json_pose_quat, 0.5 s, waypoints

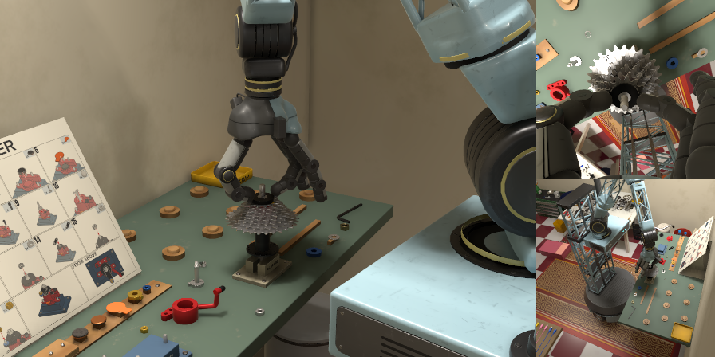R 525 -75 147, 0 0 -100, -39 -92 0, 31, tips 0 -30 159, 30 95 176, 0 25 161, -30 95 176. Camera -206 791 618, 60 -72 -36, -77 -64 0
{"arm": {"position": [0.525, -0.075, 0.147], "rotation": [0.002, -0.980, 0.199, -0.001], "gripper": 0.031, "thumb": [0.000, -0.030, 0.159], "index": [0.030, 0.095, 0.176], "middle": [0.000, 0.025, 0.161], "ring": [-0.030, 0.095, 0.176]}}

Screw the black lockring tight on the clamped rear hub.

{"arm": {"rotation": [0.002, -0.979, 0.206, -0.001], "gripper": 0.038, "thumb": [0.000, -0.033, 0.159], "index": [0.030, 0.101, 0.173], "middle": [0.000, 0.030, 0.161], "ring": [-0.030, 0.101, 0.173]}}
